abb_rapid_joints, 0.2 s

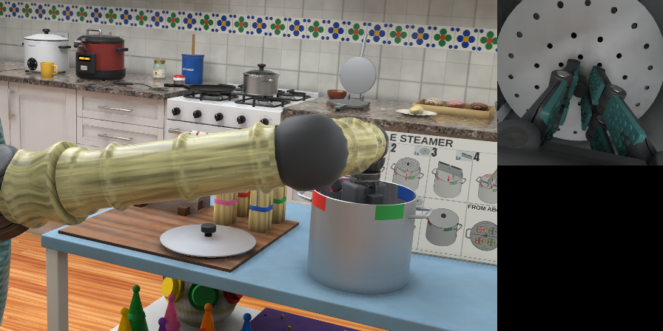R joints 124 65 50 94 -77 -81 -44, 739 -533 62, 0 0 -100, 92 -39 0, 14. Torso joints 486. Camera -543 -1225 566, 77 60 -23, 63 -78 5
MoveAbsJ [124.3,65.0,49.8,93.6,-76.8,-80.8,-44.4], vmax, fine, tool0;
g_MoveTo 14.3;
Set_torso [486.2];

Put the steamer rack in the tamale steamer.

MoveAbsJ [124.2,65.0,49.8,93.6,-76.7,-80.8,-44.4], vmax, fine, tool0;
g_MoveTo 0.2;
